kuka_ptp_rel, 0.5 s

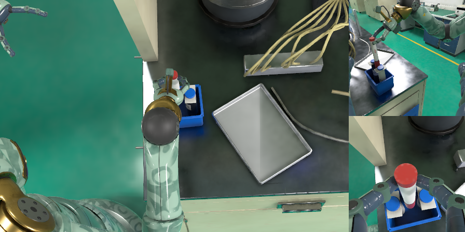R joints 28 36 -18 123 -130 74 -86, 431 -113 205, 64 49 -59, 60 -80 0, 12, tips 0 -11 96, 0 11 96. L joints 13 23 21 129 -67 90 -128, 288 130 299, 13 -99 -7, -99 -12 -7, 83, tips 0 50 96, 0 -49 97. Torso joints 538. Camera 131 -513 1260, 21 30 -93, 68 -72 -8

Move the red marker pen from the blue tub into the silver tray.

R: PTP_REL {A1 7.11, A2 0.08, A3 0.42, A4 1.00, A5 3.37, A6 6.20, A7 3.42}
R: GRIP(0.0)
L: PTP_REL {A1 -0.14, A2 -0.06, A3 0.04, A4 0.03, A5 -0.01, A6 0.04, A7 -0.12}
